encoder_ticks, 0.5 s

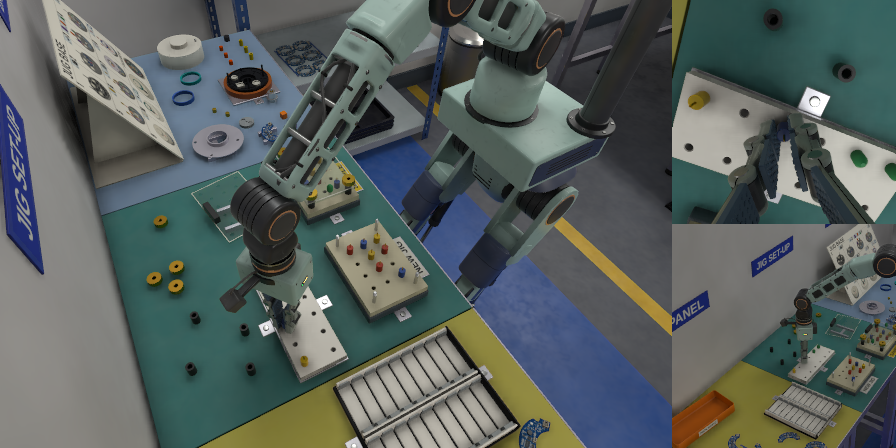R joints -14 53 0 77 0 50 -20, 610 151 41, 0 0 -100, 58 -82 0, 11. Torso joints 353. Base. Camera 724 527 756, -32 -56 -77, -87 49 0
1885,2650,2053,2920,2045,2622,1815,11,353,0,0,2048

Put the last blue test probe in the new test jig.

1876,2605,2037,2922,2060,2665,1807,0,353,0,0,2048
